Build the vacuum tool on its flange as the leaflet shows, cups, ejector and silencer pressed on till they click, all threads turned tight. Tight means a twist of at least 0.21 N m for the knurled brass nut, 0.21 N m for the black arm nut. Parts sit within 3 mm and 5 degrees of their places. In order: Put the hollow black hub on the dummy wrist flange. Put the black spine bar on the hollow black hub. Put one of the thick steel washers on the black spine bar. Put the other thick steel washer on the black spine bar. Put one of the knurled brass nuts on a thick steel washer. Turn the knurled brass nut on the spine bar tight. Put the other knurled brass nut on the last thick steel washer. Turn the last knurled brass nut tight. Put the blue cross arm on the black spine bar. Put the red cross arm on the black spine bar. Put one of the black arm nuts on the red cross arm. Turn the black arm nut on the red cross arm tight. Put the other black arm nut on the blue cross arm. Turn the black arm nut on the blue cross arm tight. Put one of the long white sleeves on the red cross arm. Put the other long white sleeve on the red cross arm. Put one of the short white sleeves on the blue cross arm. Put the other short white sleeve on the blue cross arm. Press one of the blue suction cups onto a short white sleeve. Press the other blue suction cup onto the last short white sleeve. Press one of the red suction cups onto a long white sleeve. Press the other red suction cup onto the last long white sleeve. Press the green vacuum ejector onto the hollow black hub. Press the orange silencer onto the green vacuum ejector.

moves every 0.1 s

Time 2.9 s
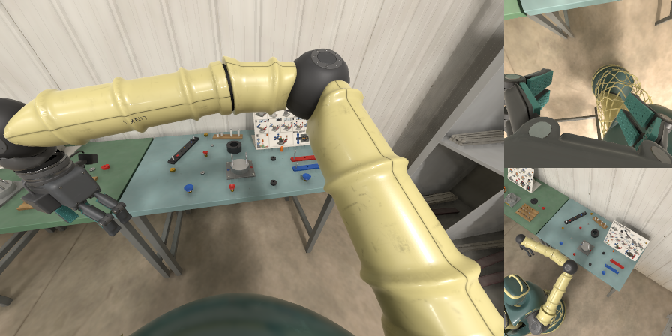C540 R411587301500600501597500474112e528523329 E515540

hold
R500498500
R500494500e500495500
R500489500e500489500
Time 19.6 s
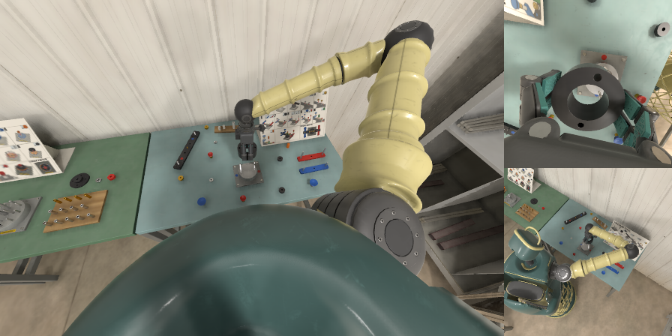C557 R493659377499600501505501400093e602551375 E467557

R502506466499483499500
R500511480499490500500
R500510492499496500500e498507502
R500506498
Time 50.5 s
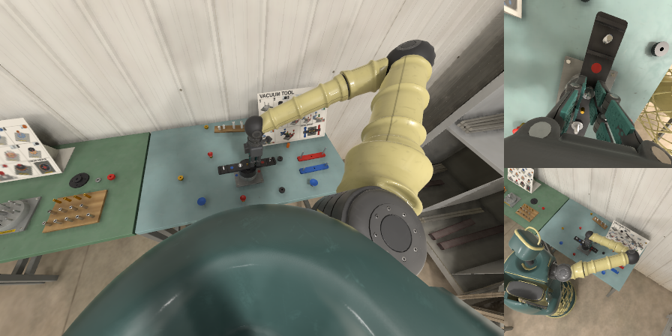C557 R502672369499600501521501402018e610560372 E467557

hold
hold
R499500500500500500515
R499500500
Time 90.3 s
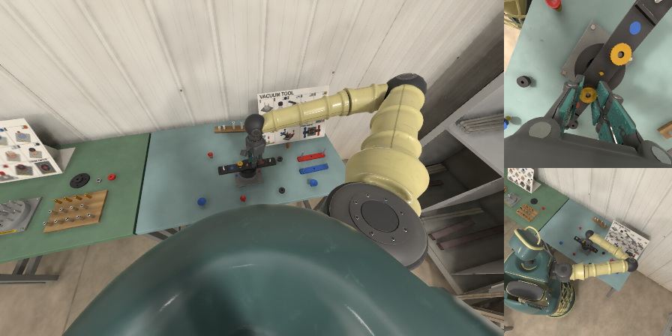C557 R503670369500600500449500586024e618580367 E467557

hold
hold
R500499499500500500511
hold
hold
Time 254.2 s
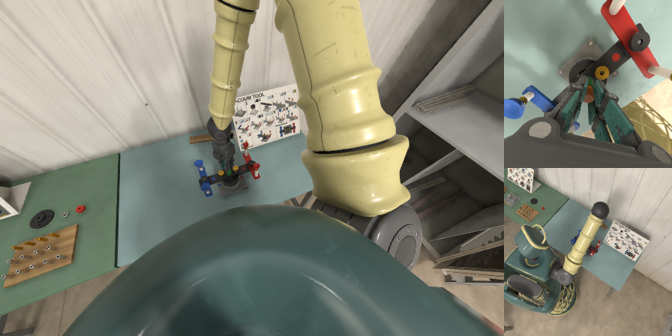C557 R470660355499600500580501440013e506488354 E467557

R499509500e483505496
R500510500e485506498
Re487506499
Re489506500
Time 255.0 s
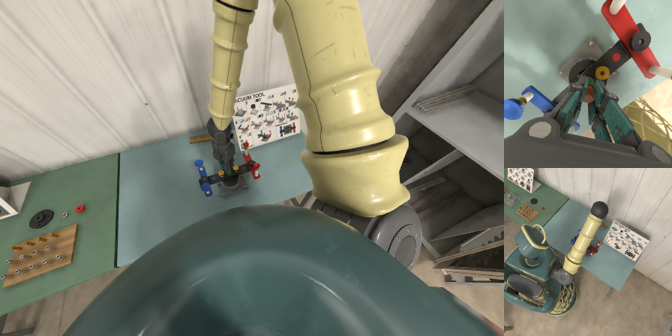C557 R470660355499600500580500440013e505488353 E467557

R500496500
hold
hold
R500496500501500500519
hold
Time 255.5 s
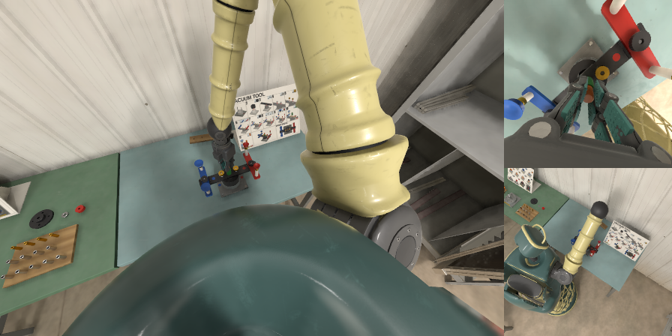C557 R471660355499600500580500440013e505488353 E467557

hold
hold
R500498500
R500493500
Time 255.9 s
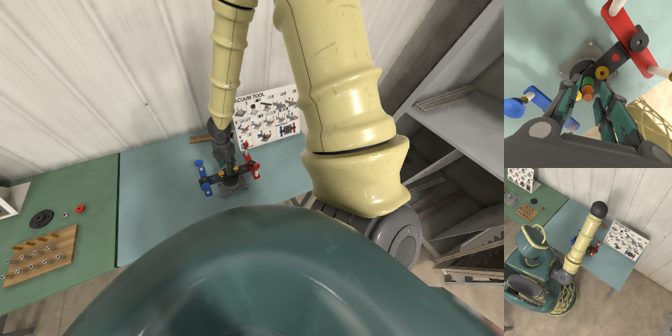C557 R471659355499600501580501440032e505487352 E467557

R500483499500500500540
R500471499500500500540
R500461500500500500540
R500455500500500500540e554481494
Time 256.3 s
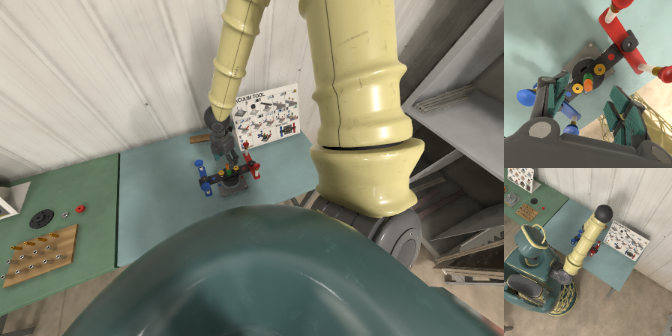C557 R471647355499600501580501440077e521481352 E467557

R499457500499500500535e548483492
R499464500e538487492
R499474500e527492493
R499483500e517496496
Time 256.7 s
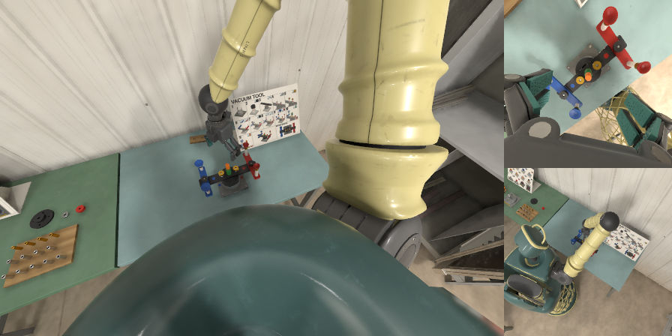C557 R470632355499600500580501440112e537475348 E467557

R500491500e509498498
Re503499500
hold
hold
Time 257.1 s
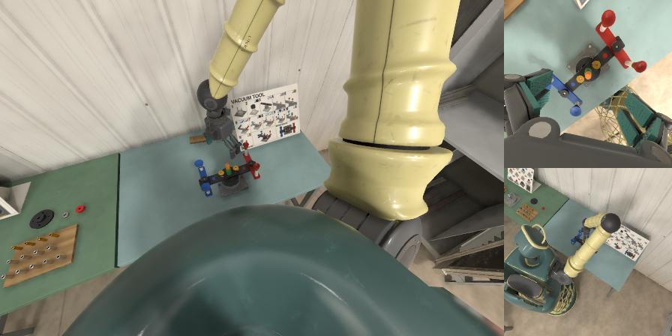C557 R471630355499600500580501440112e540475347 E467557

hold
hold
hold
hold
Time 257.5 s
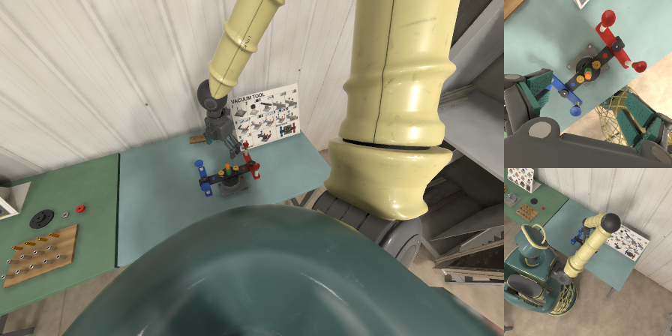C557 R471630355499600500580501440112e540475347 E467557

hold
hold
hold
hold
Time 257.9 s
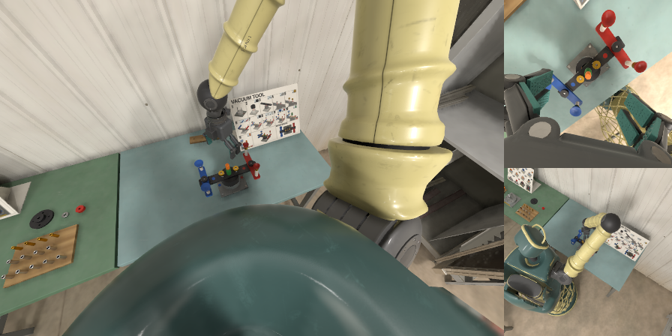C557 R471630355499600500580501440112e540475347 E467557

done
